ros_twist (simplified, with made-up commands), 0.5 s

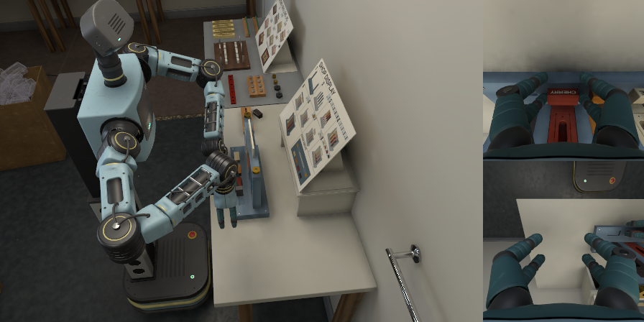R 352 -320 240, 0 0 -100, 0 100 0, 60, tips 19 -38 131, 19 38 131, -19 38 131, -19 -38 131. L 385 -36 44, 29 0 -96, 2 100 0, 45, tips 18 31 131, 19 -30 131, -19 -32 131, -19 30 131. Base. Camera 369 -977 1180, 4 68 -73, 99 -10 -4

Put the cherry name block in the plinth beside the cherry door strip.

right_twist: {linear: {x: 0.000, y: 0.000, z: 0.000}, angular: {x: 0.00, y: 0.00, z: 0.00}}
right_gripper: {position: 0.060}
right_thumb: {thumb_x: 0.000, thumb_y: 0.000, thumb_z: 0.000}
right_index: {index_x: 0.000, index_y: 0.000, index_z: 0.000}
right_middle: {middle_x: 0.000, middle_y: 0.000, middle_z: 0.000}
right_ring: {ring_x: 0.000, ring_y: 0.000, ring_z: 0.000}
left_twist: {linear: {x: 0.009, y: 0.000, z: -0.004}, angular: {x: 0.01, y: 0.21, z: 0.00}}
left_gripper: {position: 0.046}
left_thumb: {thumb_x: 0.000, thumb_y: 0.000, thumb_z: 0.000}
left_index: {index_x: 0.000, index_y: 0.000, index_z: 0.000}
left_middle: {middle_x: 0.000, middle_y: 0.002, middle_z: 0.001}
left_ring: {ring_x: 0.000, ring_y: 0.000, ring_z: 0.000}
cmd_vel: {linear: {x: 0.000, y: 0.000}, angular: {z: 0.000}}
